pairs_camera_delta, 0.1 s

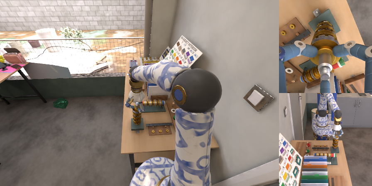R -16 93 699, -1 74 68, -52 -58 63, 30, tips 0 -23 131, 20 11 132, -20 10 132. Base. Camera 735, 0 -74 -68

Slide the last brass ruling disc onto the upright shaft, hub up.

position x=+0 y=+5 z=+4 grip=-15 thumb thumb_x=+0 thumb_y=+6 thumb_z=-3 index index_x=-14 index_y=-5 index_z=-7 middle middle_x=+14 middle_y=-5 middle_z=-8
